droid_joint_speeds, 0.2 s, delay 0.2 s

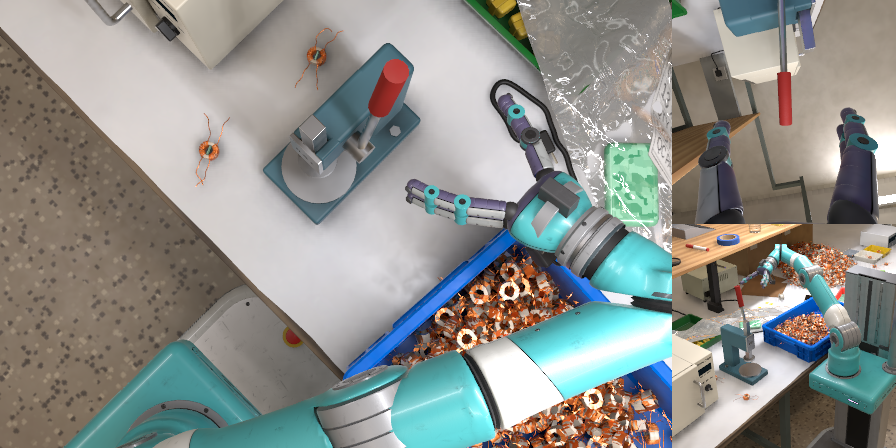R joints 113 51 41 6 151 117, 75 -461 1151, 95 5 -32, 0 99 16, 106, tips 0 -64 122, 10 63 123, -10 62 123. Torso joints 524. Camera 62 -285 1865, 7 -6 -100, -71 -71 -1

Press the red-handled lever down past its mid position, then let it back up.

done
